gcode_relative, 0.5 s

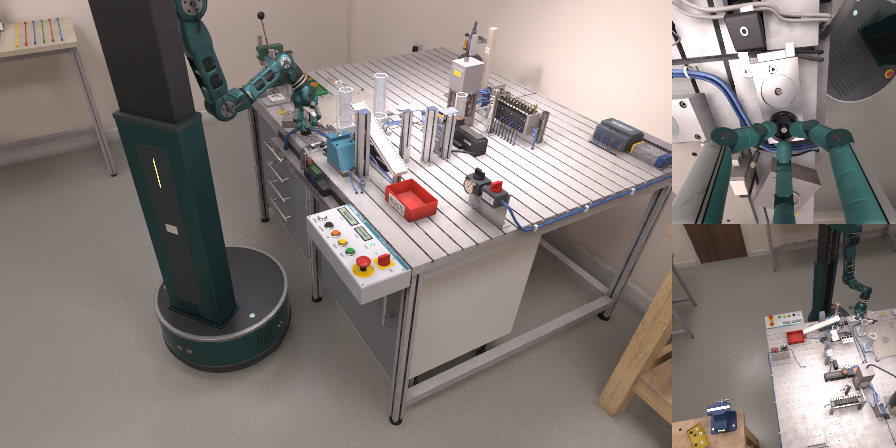R 384 -208 45, 0 0 -100, -28 96 0, 18, tips 0 -19 152, 15 8 152, -14 8 153. Base. Camera -1108 -1016 887, 72 33 -61, 41 -91 -1

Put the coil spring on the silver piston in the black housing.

G91 G1 X0.1 Y-0.1 Z10.0 A0.0 B0.0 C0.0 S29.1
